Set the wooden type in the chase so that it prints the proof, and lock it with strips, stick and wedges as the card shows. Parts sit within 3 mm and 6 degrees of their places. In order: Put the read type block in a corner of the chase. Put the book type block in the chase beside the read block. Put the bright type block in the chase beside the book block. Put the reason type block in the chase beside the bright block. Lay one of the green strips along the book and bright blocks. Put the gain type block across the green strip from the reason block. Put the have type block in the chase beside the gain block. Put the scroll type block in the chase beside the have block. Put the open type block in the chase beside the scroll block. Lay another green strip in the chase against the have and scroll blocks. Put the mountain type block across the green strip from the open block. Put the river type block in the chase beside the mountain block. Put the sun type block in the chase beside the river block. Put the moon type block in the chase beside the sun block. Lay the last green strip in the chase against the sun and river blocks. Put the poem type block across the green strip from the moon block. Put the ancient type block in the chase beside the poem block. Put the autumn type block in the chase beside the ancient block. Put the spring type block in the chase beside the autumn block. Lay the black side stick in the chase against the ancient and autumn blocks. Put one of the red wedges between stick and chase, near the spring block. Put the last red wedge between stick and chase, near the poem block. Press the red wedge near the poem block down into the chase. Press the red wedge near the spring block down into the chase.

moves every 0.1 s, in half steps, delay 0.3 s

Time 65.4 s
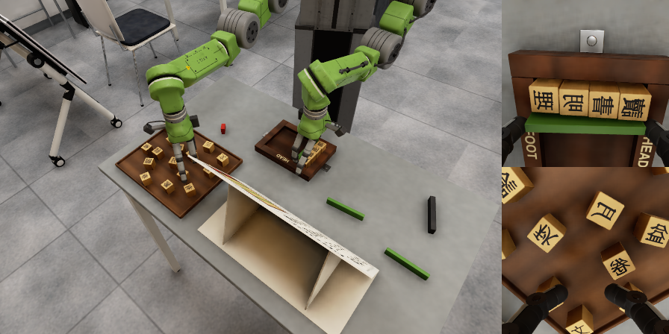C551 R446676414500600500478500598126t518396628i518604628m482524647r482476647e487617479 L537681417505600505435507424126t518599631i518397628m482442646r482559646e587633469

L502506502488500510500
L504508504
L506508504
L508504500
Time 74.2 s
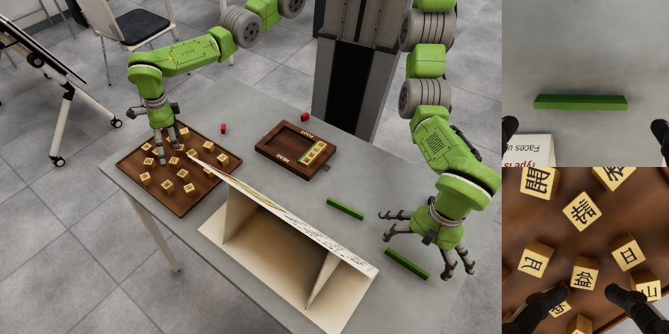C551 R430677429500600500484500599126t518396628i518604628m482524647r482476647e489616480 L586677334500600500573500432126t518599631i518397628m482433646r482568647e597631409

R502524502500506500500
R502516502
R500508502
hold
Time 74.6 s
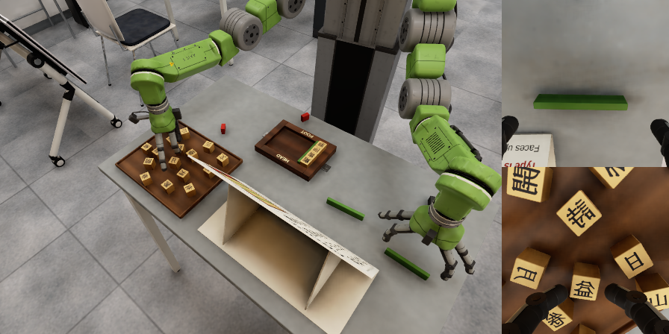C551 R430683429500600500488500599126t518396628i518604628m482524647r482476647e489619479 L586677334500600500573500432126t518599631i518397628m482433646r482568647e598631409

hold
hold
Rt500503502m500495500r500505500
Rt500501500
Rr500505499
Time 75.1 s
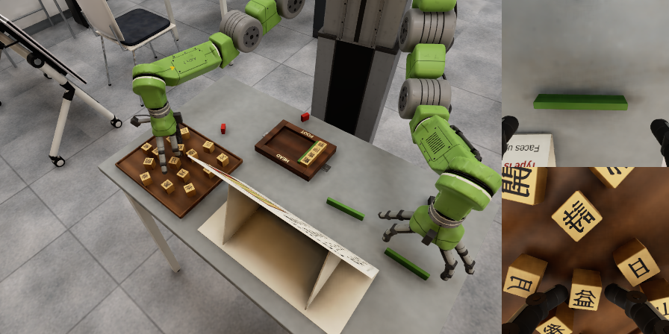C551 R430685429500600500489500599126t518396628i518604628m482524647r482476647e489619479 L586677334500600500573500432126t518599631i518397628m482433646r482568647e597631409

Rt500501501m500495500r500505499
Rt500502502m500495500r500506499
hold
Rm500494499
Rt500501501m500492498r500506499
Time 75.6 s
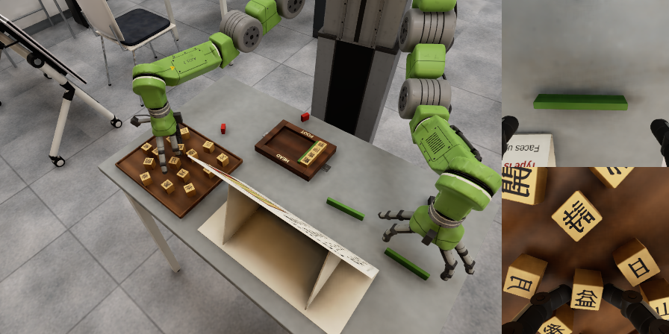C551 R430685429500600500489500599126t518398628i518604628m482521647r482480647e489619479 L586677334500600500573500432126t518599631i518397628m482433646r482568647e597631409

Rr500507498
Rr500508498
hold
hold
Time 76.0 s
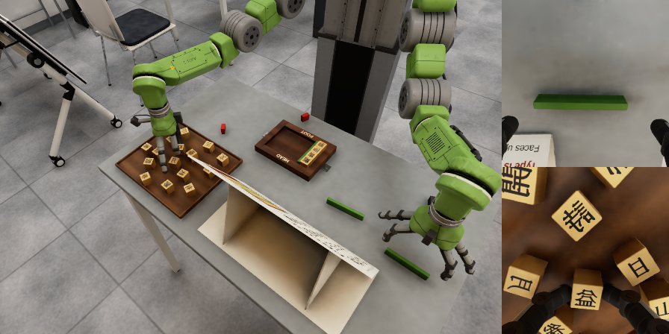C551 R430684429500600500489500599126t518400631i518604628m482520648r482481647e489619479 L586677334500600500573500432126t518599631i518397628m482433646r482568647e597631409

R502488502
R502476502
R500460502
R504448502
R518452502500496500500
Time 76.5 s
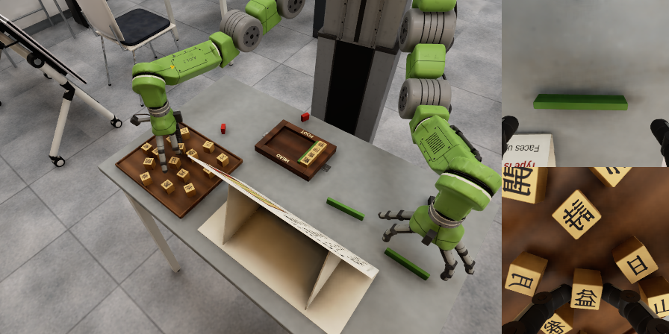C551 R430682429500600500489500599126t518400631i518604628m482519648r482481648e489618480 L586677334500600500573500432126t518599631i518397628m482433646r482568647e597631409

R536466501500492500500
R566482501500484500500
R594492500502476500500
R616498500502470498500
